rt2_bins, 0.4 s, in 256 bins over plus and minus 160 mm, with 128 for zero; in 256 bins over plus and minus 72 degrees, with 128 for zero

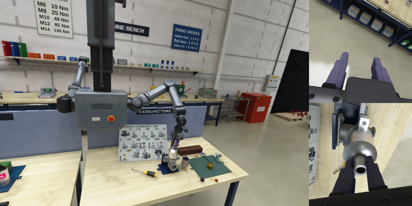R -153 -522 233, -9 19 -98, -90 -44 0, 24. L 778 269 666, 73 19 -66, 36 -92 14, 47. Base. Camera -1030 -73 841, 92 -28 -27, -26 -96 9

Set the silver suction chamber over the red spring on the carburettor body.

0 128 128 109 128 128 128 255 128 128 128 128 128 128 128 128 128 128
